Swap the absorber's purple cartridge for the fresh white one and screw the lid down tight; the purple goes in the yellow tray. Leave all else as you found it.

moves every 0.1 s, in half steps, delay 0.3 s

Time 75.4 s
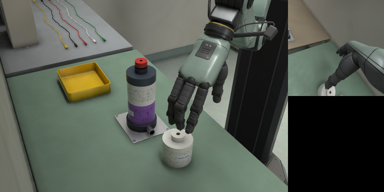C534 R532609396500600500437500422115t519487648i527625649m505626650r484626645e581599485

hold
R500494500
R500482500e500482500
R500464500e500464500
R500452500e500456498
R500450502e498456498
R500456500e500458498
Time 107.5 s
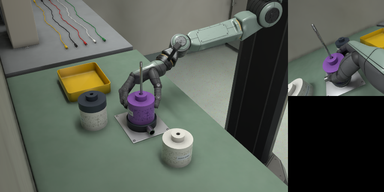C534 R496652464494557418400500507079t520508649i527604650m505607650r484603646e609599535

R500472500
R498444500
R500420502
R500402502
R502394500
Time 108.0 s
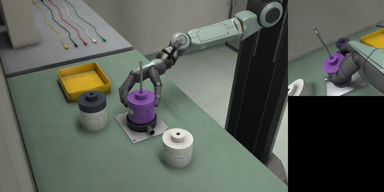C534 R496650464494558418400500507078t519508649i527604650m505606650r483602646e610599535

R500392500
R500392500
R500390500
R500392500
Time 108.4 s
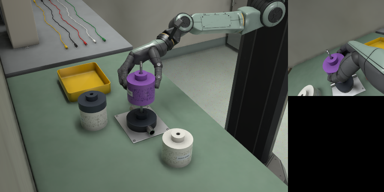C534 R496629464494558419400500507078t519507649i527604650m505606650r484601646e612599536

R498398500
R496406504498500500500
R487432513498506500500
R476460526500512502500
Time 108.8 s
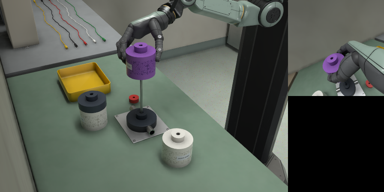C534 R496606465494558419400500507078t519507649i527604650m505606650r484601646e610599535

R461494543500520502500
R448520556500528500500
R441540562498532500500
R439550562500534500500
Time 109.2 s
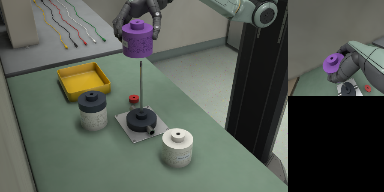C534 R493591468490558419401500512078t519507649i527604650m505606650r484601646e604599534

R441554562500534500500
R443556562500532502500
R444558560500532502500
R442556560502534500500
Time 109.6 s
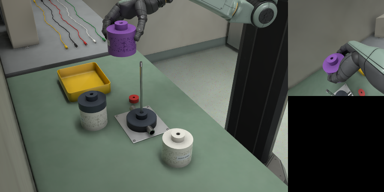C534 R480599481472557423406501535078t519507649i527604650m505606650r484601646e604599534

R442556560502534500500
R442556560502534500500
R442556560500532500500
R442556560500532502500
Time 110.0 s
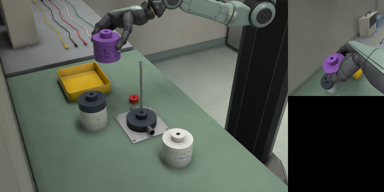C534 R468610493456557430415500553078t519507649i527604650m505606650r484601646e602599534

R444558558502532500500
R446556554502530500500
R448554548502528500500
R455554543500526500500
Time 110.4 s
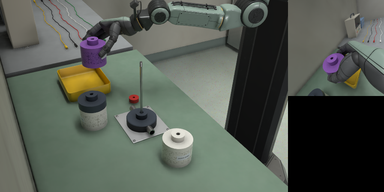C534 R452624509439557445433501574078t519507649i527604650m505606650r484601646e594598533

R468548534500520500500
R478540523502514500500
R489524511
R500510502
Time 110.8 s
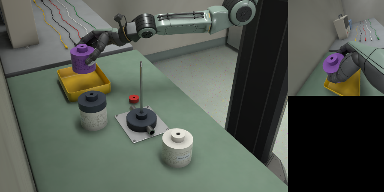C534 R441636519430557457448500586078t519507649i527604650m505606650r484601646e583596531

hold
hold
hold
R500498500
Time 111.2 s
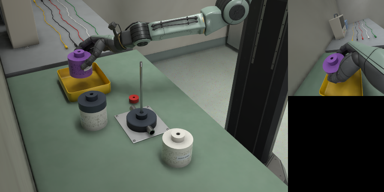C534 R437643524426557464456500590078t519507649i527604650m505606650r484601646e578595530

hold
hold
hold
hold
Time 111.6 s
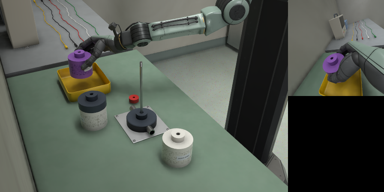C534 R437644524426557464456500590078t519507649i527604650m505606650r484601646e578595530

R502496500
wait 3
R502510498500500498500
R502524496
R502538496
R502550496500500498500
R502548498t502530497i501484499r500496499
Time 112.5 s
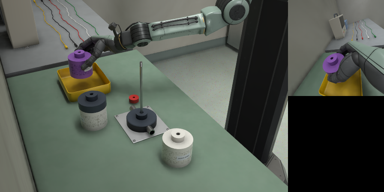C534 R437644524426557464456500590078t519507649i527604650m505606650r484601646e578594530

R502536500
R502524500
R502514500
R502504500
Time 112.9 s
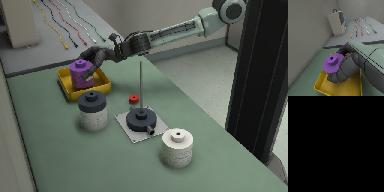C534 R437655523427558464456500590078t519507649i527604650m505606650r484601646e574593530

R502500500
hold
hold
R500500500t502523498i500488499m501493499
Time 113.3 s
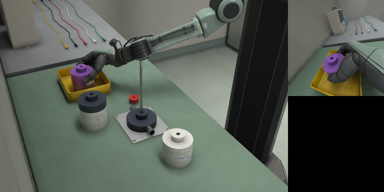C534 R438659523427558464456500590078t519507649i527603650m505606650r483601645e572592529

R500502500t500508500i500496500m500498500r500499500
Rt499500500i500501500m500501500r500501500
Rt499500500
Rt500500501i500501500m500501500r500501500
R504498502t500499500i500501500m500501500r500502500
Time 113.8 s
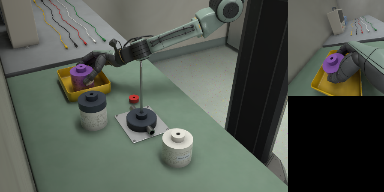C534 R437659523427558464456500590079t520506649i527604650m505606650r483601645e571592529

R508484505t500498500i500503500m500503500r500504500
R516466507t500494499i500508500m500506500r500509500
R526446508t500492500i500510500m500509500r500513500
R534434506t500490500i500511500m500510500r500512500
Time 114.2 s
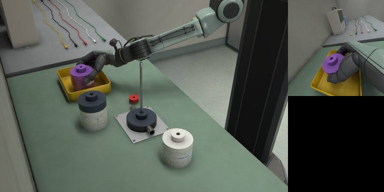C534 R438659523427558464456500590083t519504649i527606650m505608650r483603645e572592529

R538426501t500490500i500506501m500511500r501510500
R545422491t500491499i500508499m500509500r501508500
R551420482500498502500r500507500
R556420470500496502500r500505500
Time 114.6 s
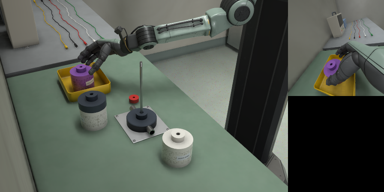C534 R444646525428559464456501590105t519494649i527619650m505619650r483617645e582596531

R559422460500494500500i500504499
R561426454500494500500
R562432448500494502500
R562438442500494502500
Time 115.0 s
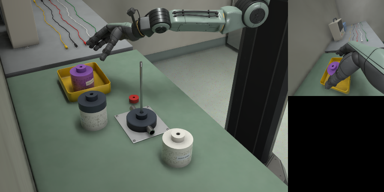C534 R454630521428559463455500589115t519487648i527621650m505626650r484625645e596599532

R563444436500494500500
R565448432500494500500
R565454430498494502500
R567464429498492502500
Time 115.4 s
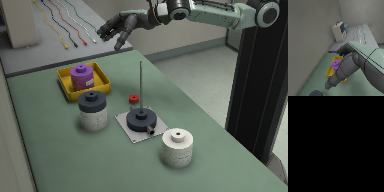C534 R470613508429559460451500587115t519487647i527625649m505626650r484626645e606599534

R571474427500492500500
R573486425500492500500
R572498423498492500500
R572512423498492500500
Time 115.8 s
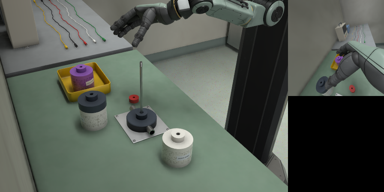C534 R485604492431558457447500585115t519487647i527625649m505626650r484626645e611599537

R571524425500492500500
R571534427500492500500
R569542429498492500500
R565550432498494500500
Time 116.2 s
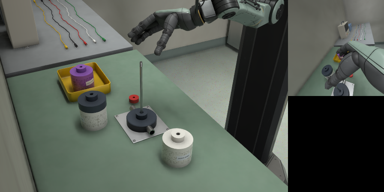C534 R502605476433558454443500582115t519487647i527625649m505626650r484626645e613599540

R561558432500494500500
R559560432500492500500
R559562432498492500500
R555564432498490500500
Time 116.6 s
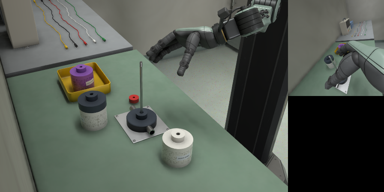C534 R517614460435558451440500580115t519487647i527625649m505626650r484626645e612599542

R547564431500490500500
R537564430500488498500
R518556437500486498500
R497542456500488500500
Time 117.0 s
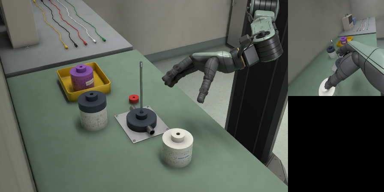C534 R529628446437557447435500576115t519487647i527625649m505626650r484626645e609599538

R488526473498490500500
R491512487
hold
R498500500
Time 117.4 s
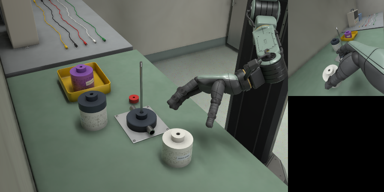C534 R532639433442557442429499571115t519487647i527625649m505626650r484626645e607599530

hold
hold
hold
hold
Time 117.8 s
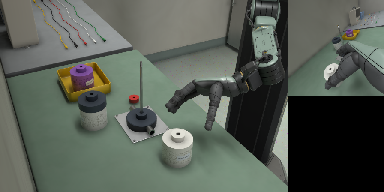C534 R531640432443557441428500570115t519487647i527625649m505626650r484626645e607599529

R496512496t500506501i500496501m500499500r500498500
R493526489t500509501i500493501m500495500r500495500
R485544483t500508501i500493501r500495500
R479558478t500506500i500495500m500495500r500495500
R478562476502498500500t500505500i500496500m500495500r500494500
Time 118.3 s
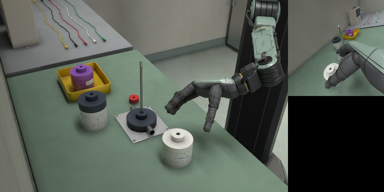C534 R530642432443557441428500570114t519490648i527623650m505625650r484625645e607599529

R477556478t500505500i500496500m500495500r500494500
R483544485500500498500t500506500i500496500m500495500r500494500
R491528489t500506500i500496500m500495500r500494500
R496512496t500505500i500496500m500495500r500494500
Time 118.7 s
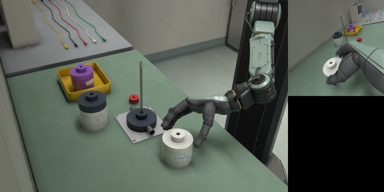C534 R526654427443557441428499569098t519499649i527615650m505618650r484618645e604598521

Rt500505500i500496500m500495500r500494500
R500500500t500505500i500496500m500495500r500494500
Rt500499500i500496500m500495500r500494500
Rt500499500i500496500m500495500r500495500
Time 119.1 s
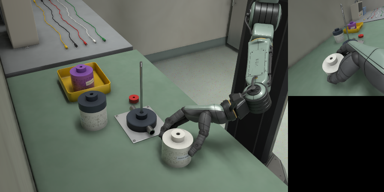C534 R524660425443557441428500569087t519505649i527610650m505613650r484611645e602597515

Ri500501500m500495500r500499500
Rm500495500r500501500
Rt500505500i500498500m500499500r500499500
Rt501517500i500491500m500497500r500498500
